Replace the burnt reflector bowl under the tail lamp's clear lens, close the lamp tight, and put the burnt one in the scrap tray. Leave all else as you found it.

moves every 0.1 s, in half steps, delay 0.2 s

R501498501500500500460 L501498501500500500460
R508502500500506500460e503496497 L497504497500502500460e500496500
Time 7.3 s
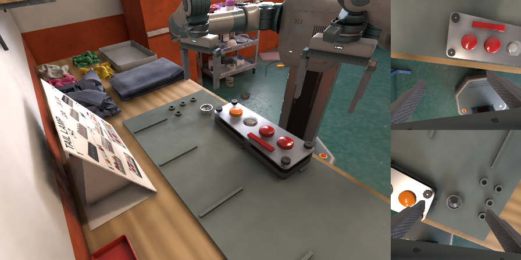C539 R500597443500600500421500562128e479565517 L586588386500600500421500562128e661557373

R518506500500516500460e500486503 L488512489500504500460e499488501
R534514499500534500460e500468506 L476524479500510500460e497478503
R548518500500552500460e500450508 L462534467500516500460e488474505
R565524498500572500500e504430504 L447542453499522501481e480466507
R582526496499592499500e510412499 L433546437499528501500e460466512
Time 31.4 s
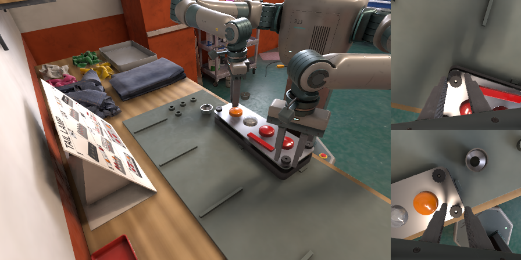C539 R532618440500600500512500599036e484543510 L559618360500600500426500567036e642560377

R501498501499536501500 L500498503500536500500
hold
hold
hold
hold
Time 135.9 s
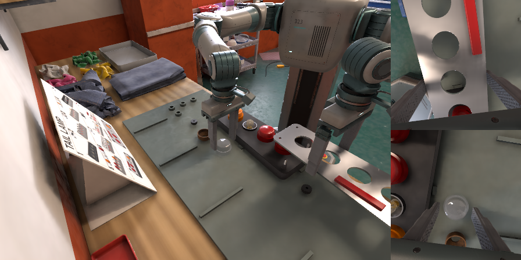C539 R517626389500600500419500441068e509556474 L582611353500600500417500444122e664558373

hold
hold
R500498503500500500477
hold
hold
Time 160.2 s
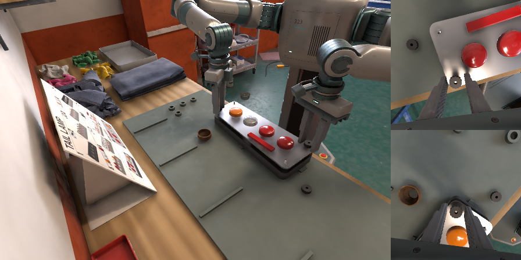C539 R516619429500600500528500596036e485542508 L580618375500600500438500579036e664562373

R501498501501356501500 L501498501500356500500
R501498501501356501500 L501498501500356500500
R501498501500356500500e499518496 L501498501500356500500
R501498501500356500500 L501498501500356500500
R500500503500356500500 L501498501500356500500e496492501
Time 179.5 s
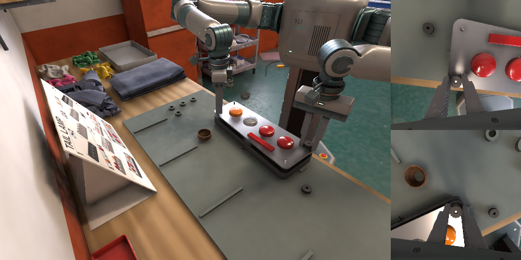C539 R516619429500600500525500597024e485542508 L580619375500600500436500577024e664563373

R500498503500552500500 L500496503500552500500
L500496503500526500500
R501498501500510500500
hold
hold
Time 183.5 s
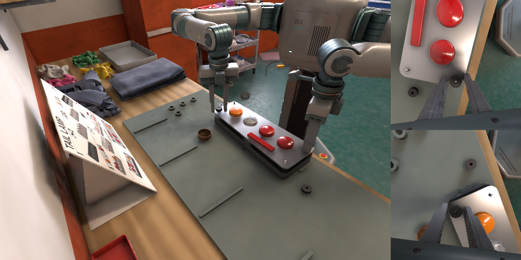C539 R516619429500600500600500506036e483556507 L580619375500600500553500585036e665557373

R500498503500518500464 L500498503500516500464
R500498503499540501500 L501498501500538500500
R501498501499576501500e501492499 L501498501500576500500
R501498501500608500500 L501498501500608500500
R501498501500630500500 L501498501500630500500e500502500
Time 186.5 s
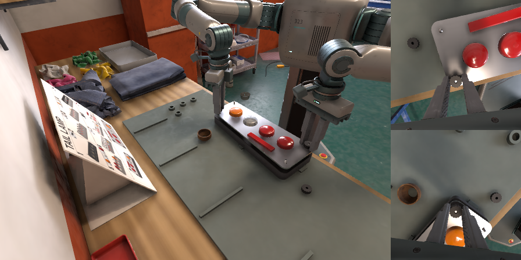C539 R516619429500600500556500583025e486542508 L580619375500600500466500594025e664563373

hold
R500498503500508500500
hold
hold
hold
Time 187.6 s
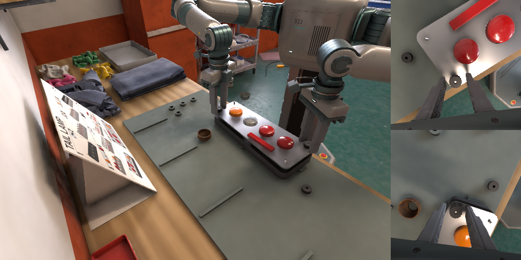C539 R516619429500600500569500573042e486541508 L580619376500600500481500598042e664563373

R501476501 L501476501
R501466501 L501468501
R503462506500478500500 L499464496500478500500
R503462516500432500500 L495464486500432500500e491476502
R505472533500390500500 L489472467500390500500e484478503
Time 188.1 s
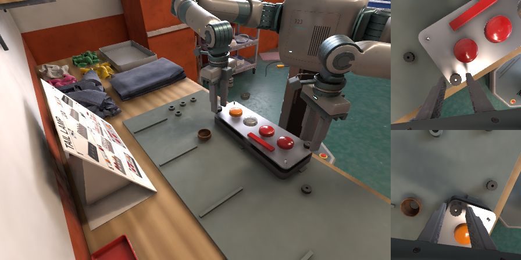C539 R516615429500600500568500573042e486538508 L580615375500600500481500598042e664561373

R507482550500364500500 L483480448500364500500e477480504
R511496566500356500500 L478494431500356500500
R513508574500354500500e474524552 L473506416500354500500
R514520579500354500500e474530552 L472518412500354500500
R513528574500352500500e478534547 L475528415499354501500
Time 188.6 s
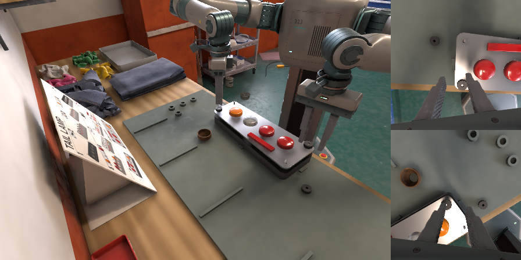C539 R517611438500600500491500600042e482541517 L577611365500600500414500551042e660557374

R512534564503352500500e479538540 L479534425497352500500
R509534551503352500500e483538532 L483536440497352500500
R508530539503354500500e488536519 L487532455497354500500
R506526527500356500500e491534514 L490526468497356500500
R505518517500378500500e494524508 L495518480499378501500
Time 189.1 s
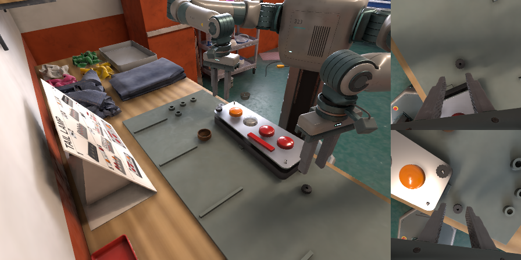C539 R519618451500600500407500537042e477548526 L572617349500600501415501447042e652559375

R504510510500420500500 L498510489499420501500
L502504496499462501500
hold
R501498501
hold
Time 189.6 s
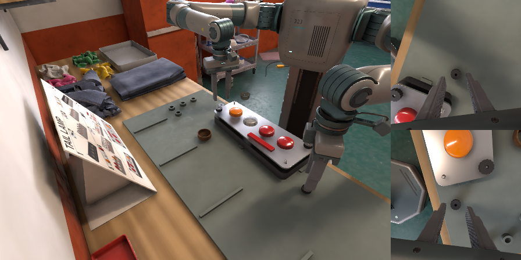C539 R520621454500600500404500472042e477550528 L571621345500600500467500406042e651561375

R501498501500500500500
hold
R501500501 L501498501
R501508501 L501508501
R501522501 L501520501
R501538501 L501538501
R501548501 L501548501
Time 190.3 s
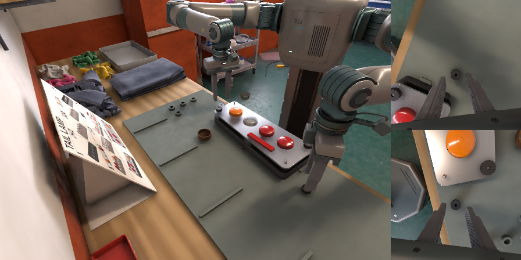C539 R520623454500600500404500471042e477551527 L571622345500600500467500406042e651561375

R501544501 L501546501
R503536503 L501534501
R501522501 L501520501
L501512501
R501504501
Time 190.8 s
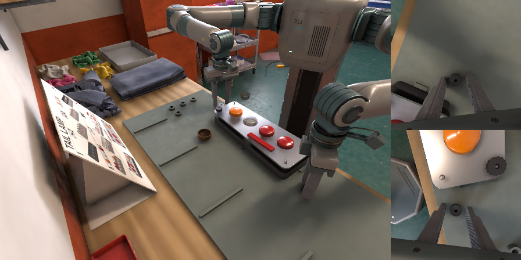C539 R520631454500600500404500471042e476556527 L571631345500600500467500406042e651566375

hold
hold
hold
R501498501500500500460 L500498503500500500460
R501498501500500500460 L500498503500500500460
R501498501500500500473 L501498501500500500463
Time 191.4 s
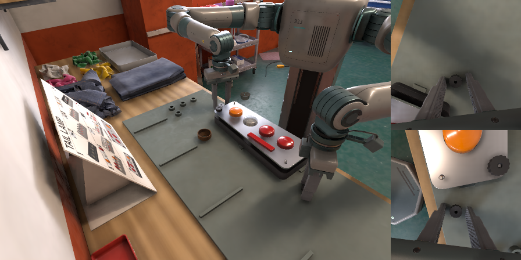C539 R520632454500600500404500471041e476557527 L571632345500600500467500406042e651566375

hold
R501496501 L501496501
R501488501 L503488503
R501478501 L503476503
R501464501 L501462501
R501454501500496500500 L501452501500494500500
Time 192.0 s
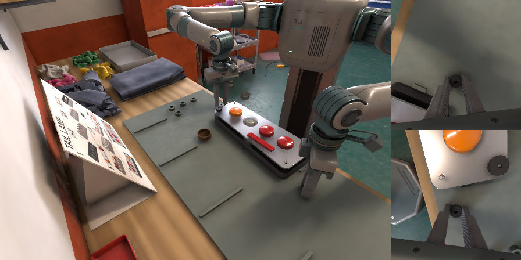C539 R520631454500600500404500471024e476556527 L571631345500600500467500406024e651566375

R501454501500462500500e504476496 L500454503500462500500
R501460501500424500500e503482497 L500460503500424500500
R504464499500392500500e503488495 L498464504500392500500
R504464496500378500500e503490492 L498464507500378500500
R507460493499370501500 L497460511500372500500
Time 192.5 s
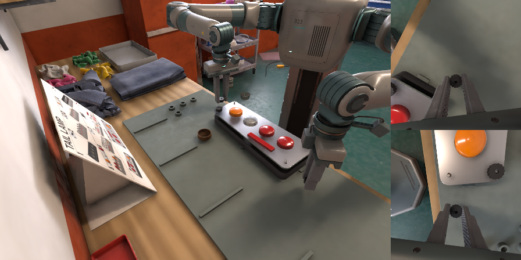C539 R520623454500600500415500447024e476552527 L570623345500600500493500400024e650561375

R512458489499366501500 L492456515500368500500
R518458484499366501500 L486456523500366500500
R521460478501368501500 L482458527500368500500
R524464473501370501500e512492460 L477464534500368500500
R529470469500370500500e515494454 L474470537500370500500
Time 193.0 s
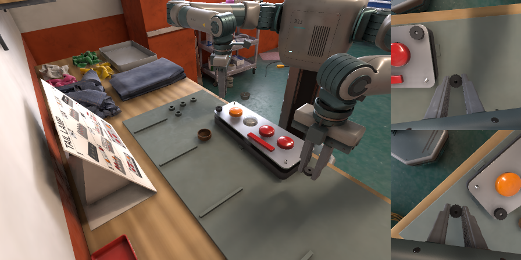C539 R522615452500600500495500400024e478550524 L569614348500600500578500437024e649557376

R530478468500370500500e515498454 L474480540500370500500
R532486466500370500500e515508451 L475488538500370500500
R529494469500370500500e514514455 L477494537500370500500
R527500470499370499500e514518458 L478500533500370500500
R522506477497370500500e512522465 L483506529500370500500
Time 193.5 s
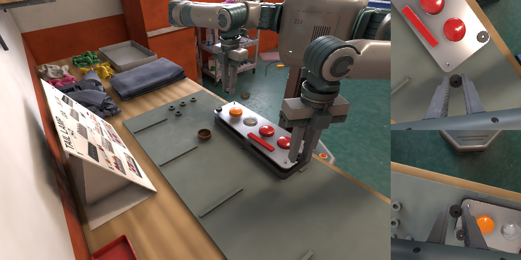C539 R528610445500600500579500439024e481550514 L563610355500600500596500528024e644554377

R518512484497372500500e507526475 L486510523500372500500
R512516489499394501500e502528485 L491514516500394500500
R506518495500434500500e504522486 L495516510501432501500
R503518500500470500500e502516493 L500516506
R501510501 L501512501
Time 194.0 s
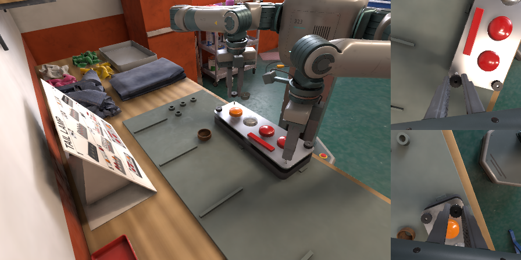C539 R532612441500600500597500523024e483554509 L559612360500600500538500592024e642555378

R501504501 L501506501500498500500
hold
R501500501500500500500
hold
hold
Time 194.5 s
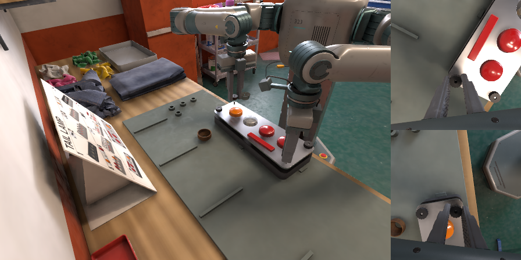C539 R532614441500600500595500531024e482555509 L559614360500600500531500595024e642556377

hold
R501504501 L504504502
R501510501 L504510502
R501514501 L503514500
R501512501 L501512501
R501510501 L501510501
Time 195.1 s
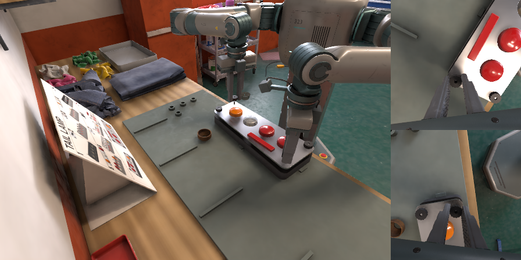C539 R532616440500600500595500531024e482556509 L559616360500600500531500595024e643557377

R501510501 L501508501
R501510501 L501508501
R501510501 L501508501
L501506501
hold
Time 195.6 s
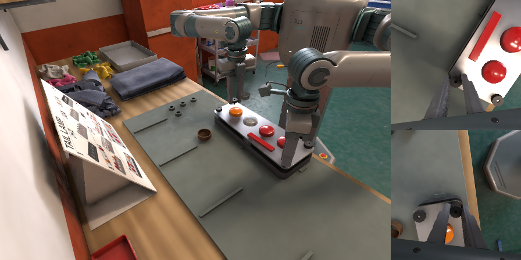C539 R532618440500600500595500531024e482558509 L559618360500600500531500595024e643558377

hold
hold
R501502501500516500500 L501500501500516500500
R501502501500538500500 L501500501500538500500
R501502501500576500500 L501500501500576500500
R501502501500608500500e501490499 L501500501500608500500
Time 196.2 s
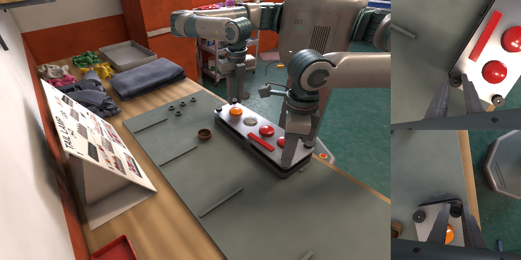C539 R532618440500600500597500526024e482558509 L559618360500600500535500594024e643559377

R501502501500630500500 L501500501500630500500
R501502501500640500500 L503500503500640500500
R501502501500644500500 L503500503501644499500
R503502503500646500500e501492499 L503500503500644497500
R503502503500646500500 L503500503499644499500
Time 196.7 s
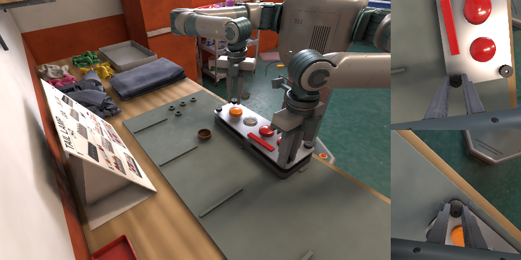C539 R532618440500600500584500446024e482556509 L559618360499600500593501536024e643559377

R501502501500646500500 L503500503500644500500
R501502501500646500500e501492499 L503500503500644500500
R503502500500646500500 L503500503500644500500
R503502500500646500500e503486497 L503500503499644499500
R503502500500646500500 L503500503499646499500
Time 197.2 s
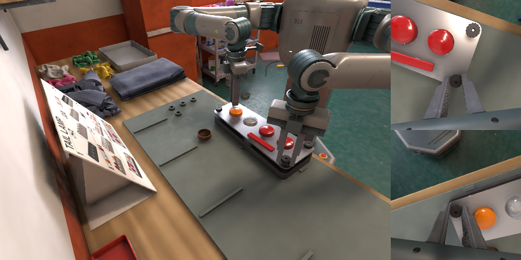C539 R532618441500600500493500400024e482553510 L559618360499600500577500436024e643560377

R503502500500646500500 L503500503499646499500
R503502500500646500500e501486501 L504500502499644499500
R503502500500646500500 L504500502499644499500
R503502500500646500500 L504500502499644499500
R503502500500644500500 L504500502499644499500
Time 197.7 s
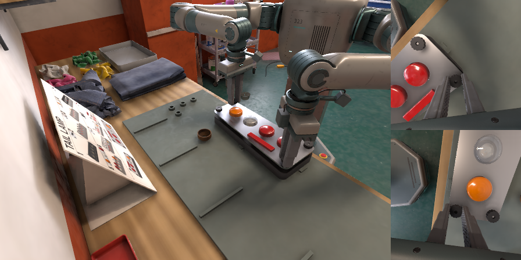C539 R532618441500600500409500458024e483549510 L559618360499600500481500402024e643560377

R501500499500644500500e501486501 L504500502499644499500
R501500499499646501500 L503500500499644499500
R500500500499646501500 L503500500499644499500
R500500500500646500500 L503500500499644499500
R500500500500646500500e504482499 L503500500499644499500
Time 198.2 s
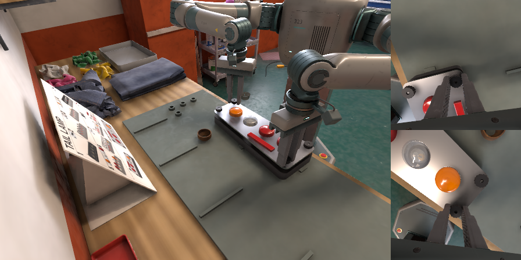C539 R532618441500600500419500559024e483546510 L559618360499600500405499469024e643560377

R500500500500644500500 L503500500499644499500
R500500500500638500500 L503500500499638499500
R500500500500628500500 L503500500500628500500
R501500501500600500500 L503500500500600500500
R501500501500566500500e504490496 L501500501500566500500
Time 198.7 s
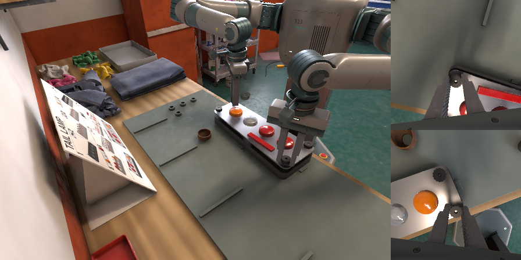C539 R532619441500600500511500599024e484543510 L559618360500600500426500567024e642560377

R501500501500536500500 L501500501500534500500
hold
hold
hold
hold
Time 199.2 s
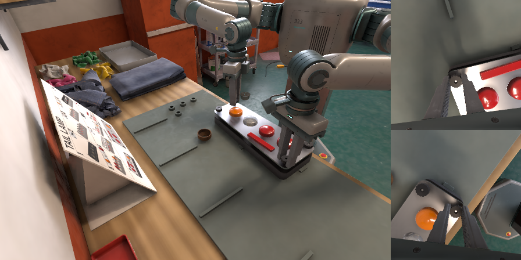C539 R532619440500600500548500587024e485541510 L559618360500600500457500590024e642560377

R501500501500482500515 L501500501500482500514
R501500501500460500512 L501500501499460501512
R501500501500422500500 L501498501499424501500
R501498501500392500500 L501496501500392500500
R501498501500370500500e496518498 L501496501500370500500
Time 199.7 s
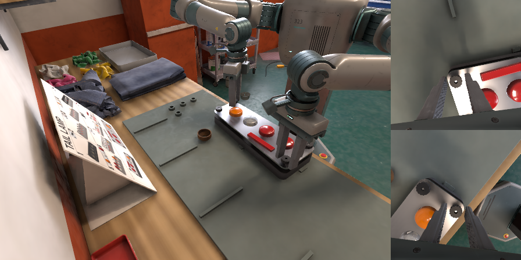C539 R532619440500600500536500593036e484542510 L559619360500600500445500584036e643561377

R500498503500362500500 L500498503500360500500
R500500503499358501500 L501498501500356500500
R501498501499356501500 L501498501500356500500e494496503
R501498501499356501500 L501498501500356500500
R501498501501356501500e500518492 L501498501500356500500
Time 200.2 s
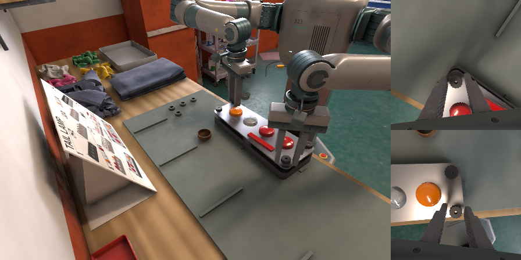C539 R532619441500600500444500583036e483546511 L559619360500600500400500503036e642560377

R501498501501356501500 L500498503499356501500
R503498500500356500500e500514494 L501496501499356501500
R501498501500356500500 L501496501499356501500
R501500501500356500500 L501498501501356501500
R501500501500356500500 L501498501501356501500
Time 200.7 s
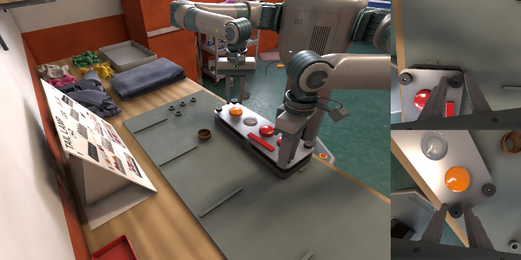C539 R532619440500600500400500491036e483549510 L559619360500600500449500414036e642560377

R501498501499356501500e500518494 L501498501500356500500
R501498501499356501500 L501498501500356500500
R501498501499354501500e500508497 L503498503500356500500
R501498501500354500500 L503498503499356501500
R501498501500356500500 L501498501500356500500
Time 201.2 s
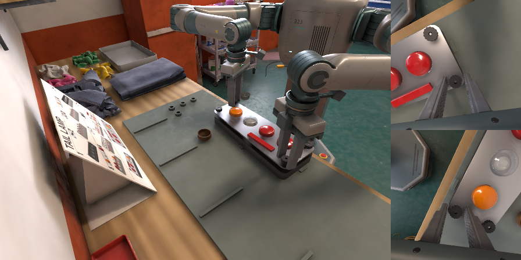C539 R532619441500600500460500408036e482553510 L559619360500600500551500414036e642560377

R501498501500356500500 L501498501500356500500
R501500501499356501500e499516499 L500498503500356500500
R501500501499356501500 L500498503500356500500e494494503
R501498501499356501500 L501498501500356500500
R501498501500356500500 L501498501500356500500
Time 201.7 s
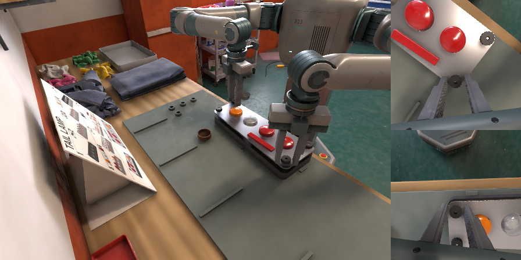C539 R532619440500600500562500421036e482555509 L559619360500600500600500503036e643560377

R501498501500362500500 L504498502500362500500
R501500501500372500500e500512497 L503498503500372500500
R501498501500402500500 L501498501500402500500
R501498501500434500500 L501498501500434500500
R501498501500466500500 L501498501500466500500
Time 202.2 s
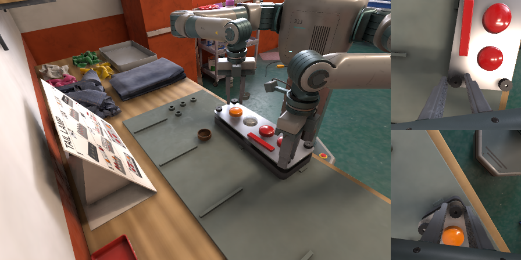C539 R532619440500600500599500510036e482558509 L559619360500600500550500586036e643559377

hold
hold
hold
L503498503500500500500
hold
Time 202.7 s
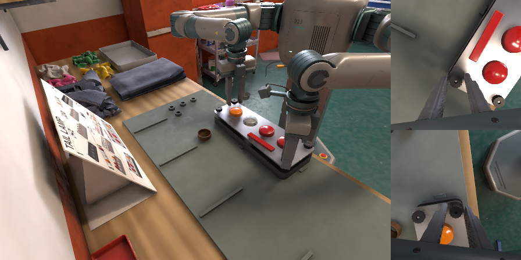C539 R532619440500600500595500531036e482558509 L559619360500600500531500595036e643558377

hold
R501498501500518500464 L501498501500518500464
R501498501500540500500 L501498501500540500500
R501498501500576500500 L500498503500576500500
R501498501500608500500e501490499 L500498503500608500500
R501498501500630500500 L500498503500630500500
R501498501500640500500 L500498503500640500500
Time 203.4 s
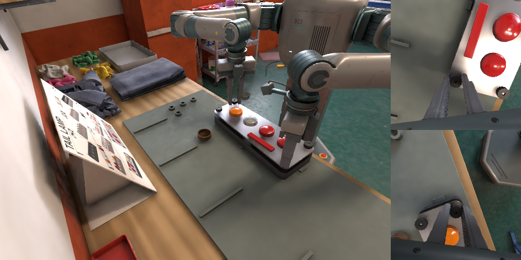C539 R532619440500600500600500494024e482558509 L559619360500600500563500577024e643559377

R501498501500642500500 L501498504500642500500
R501498501500644500500e503488497 L501498504500644500500
R501498501500644500500 L503498503500644500500
R501498501500644500500 L503498503500644500500
R501498501500644500500 L503498503500644500500
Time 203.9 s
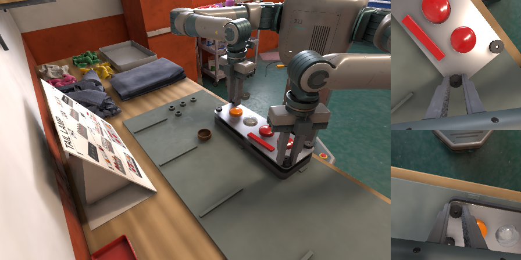C539 R532619441500600500545500411024e482555510 L559619360500600500599500484024e643559377

R501498501500644500500e503486497 L503498503499644499500
R501498501500644500500 L503498503500646500500
R501498501500644500500 L503498503500646500500
R501498501500646500500 L503498503500644500500
R501498501500646500500e504486496 L504498502500644500500
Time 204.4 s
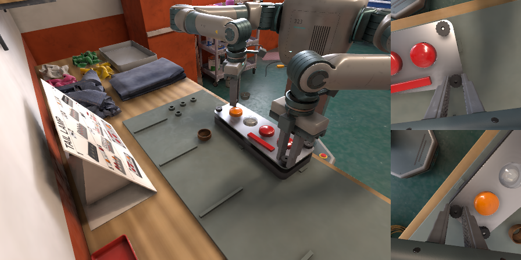C539 R532619441500600500443500418024e482552510 L559619360500600500533500406024e642560377

R501498501500644500500 L504498502500644500500
R501498501500644500500 L504498502500644500500
R501498501500644500500e503482500 L504498502500644500500
R501498501500644500500 L504498502500644500500
R500498500500644500500 L503498500500644500500
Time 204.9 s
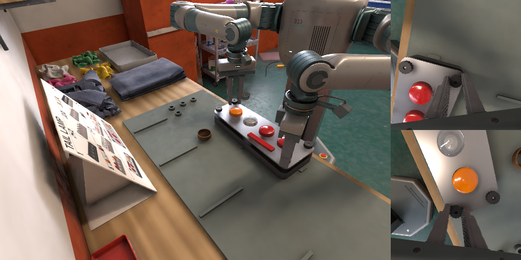C539 R532619441500600500401500510024e483549510 L559619360500600500433500425024e642560377

R500498500500644500500 L503498500500644500500
R500498500500646500500e503484500 L503498500500644500500
R500498500500646500500 L503498500500644500500
R500498500500644500500 L503498500500644500500
R500496500499638501500 L503498500500638500500
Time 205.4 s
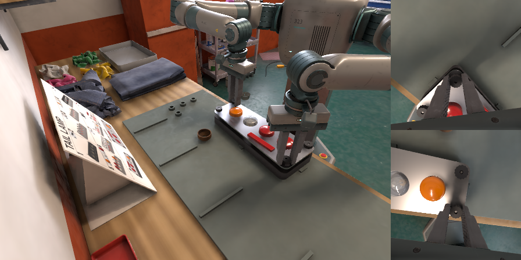C539 R532619441500600500461500592024e484545510 L559619360500600500403500522024e642560377

R501496501499628501500e506482497 L503498500500628500500
R501496501500598500500 L501498501500598500500
R501496501500566500500 L501498501500566500500
R501496501500534500500 L501498501500534500500
hold
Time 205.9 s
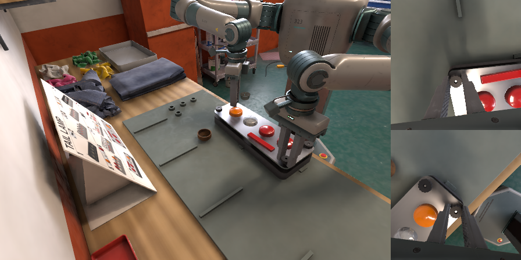C539 R532619441500600500543500590024e484542510 L559619360500600500451500587024e642561377

hold
L501498501500502500500
hold
hold
hold
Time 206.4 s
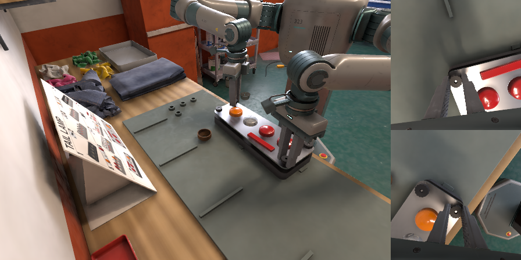C539 R532619441500600500548500588024e484542510 L559619360500600500458500591024e642561377

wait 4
R501494501499484501514 L501498501500482500514
R501494501499460501512 L501498501500460500512
R501496501500424500500 L501498501500424500500
R501500501500392500500e497518497 L501498501500392500500
R501500501500370500500 L501498501500370500500
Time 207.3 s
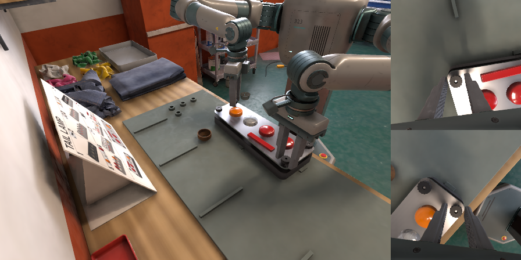C539 R532619441500600500529500596036e484542510 L559619360500600500440500580036e642561377

R500500503500360500500 L501498501500360500500e494494503
R501498501500358500500 L501496501499358501500
R501498501500356500500e499520493 L501496501499356501500
R501498501501356501500 L500496503500356503500
R501498501501356501500 L501498501501356501500
